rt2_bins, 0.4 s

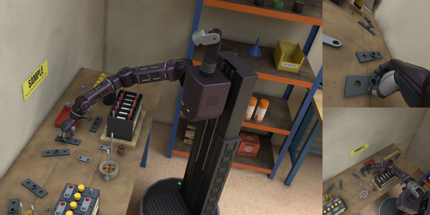R 645 -213 800, 0 0 -100, 93 37 0, 18, tips 13 24 104, 20 55 105, 5 55 105, -8 34 54, -18 33 49. Base. Camera 818 1100 2011, -37 -71 -59, -92 37 13

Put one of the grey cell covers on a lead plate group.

0 127 129 150 128 128 128 247 127 124 130 128 128 128 128 127 129 128 128 126 129 128 127 128 128 128
